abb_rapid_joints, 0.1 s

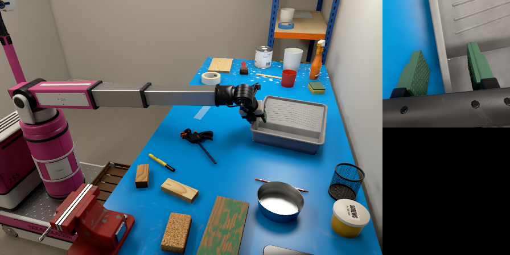R joints 2 97 239 288 31 -77 89, 1060 61 899, 33 50 -80, 94 -13 31, 51. Camera 1090 -1036 1538, -24 81 -54, 96 28 -2
MoveAbsJ [1.7,96.8,239.2,288.5,31.4,-77.4,89.3], vmax, fine, tool0;
g_MoveTo 51.2;

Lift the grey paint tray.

MoveAbsJ [1.7,96.6,239.4,288.6,31.4,-77.1,89.1], vmax, fine, tool0;
